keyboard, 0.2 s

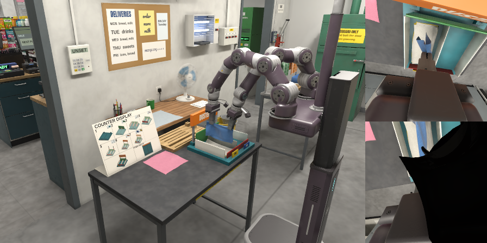R 286 632 1469, -17 97 14, 65 0 76, 8. L 182 636 1561, -2 100 0, 65 1 76, 2. Base. Camera 832, 0 37 93, 100 1 0

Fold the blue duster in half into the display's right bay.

R> d11 w19 k1 j1 x3 L> d11 w18 k1 j1 z2
